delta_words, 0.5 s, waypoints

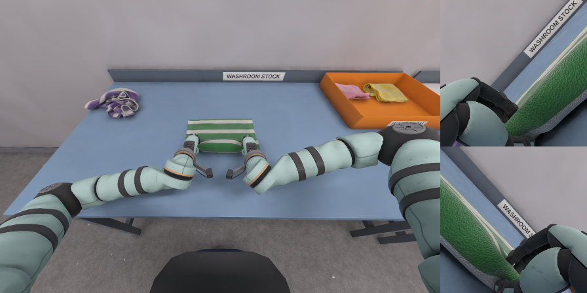R 94 452 336, 1 87 49, 2 -49 87, 14, tips 13 26 104, 18 52 106, 4 53 106. L -90 451 342, 2 87 49, -2 49 -87, 18, tips 13 -23 105, 18 -54 106, 3 -54 105. Base. Head 0 40. Camera 1278, 0 80 60, 100 0 0

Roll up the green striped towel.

R up 10 away 12 tipnear 12 ccw 1 close 3t500501500i500498500m500498499 L up 10 away 8 tipnear 12 ccw 1 close 4t500497499i500502500m500502500 B500500500 E498500
